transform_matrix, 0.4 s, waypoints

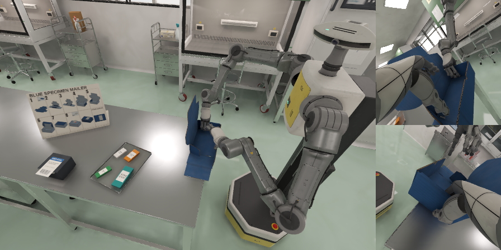R 556 -85 24, -1 7 -100, -14 99 7, 4, tips 17 43 133, 25 63 136, 7 62 136, -11 61 131. L 477 120 145, 29 -40 -87, -51 71 -49, 98, tips 9 7 134, 25 -108 136, 6 -106 135, -11 -110 131. Base. Camera 427 874 894, 20 -72 -66, -96 -29 3
right matrix: -0.989 -0.144 -0.011 0.556 -0.145 0.987 0.073 -0.085 0.000 0.074 -0.997 0.024; gripper: 0.004; thumb: 0.017 0.043 0.133; index: 0.025 0.063 0.136; middle: 0.007 0.062 0.136; ring: -0.011 0.061 0.131
left matrix: -0.814 -0.506 0.286 0.477 -0.581 0.707 -0.404 0.120 0.002 -0.495 -0.869 0.145; gripper: 0.098; thumb: 0.009 0.007 0.134; index: 0.025 -0.108 0.136; middle: 0.006 -0.106 0.135; ring: -0.011 -0.110 0.131
base: 0.000 0.000 0.000

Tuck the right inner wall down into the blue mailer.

right matrix: -0.990 -0.137 -0.011 0.557 -0.138 0.988 0.071 -0.084 0.001 0.072 -0.997 0.023; gripper: 0.007; thumb: 0.017 0.041 0.133; index: 0.025 0.065 0.135; middle: 0.007 0.064 0.135; ring: -0.011 0.063 0.131
left matrix: -0.815 -0.505 0.284 0.478 -0.579 0.713 -0.395 0.119 -0.003 -0.486 -0.874 0.145; gripper: 0.074; thumb: 0.011 -0.005 0.134; index: 0.025 -0.096 0.136; middle: 0.006 -0.094 0.135; ring: -0.011 -0.097 0.131
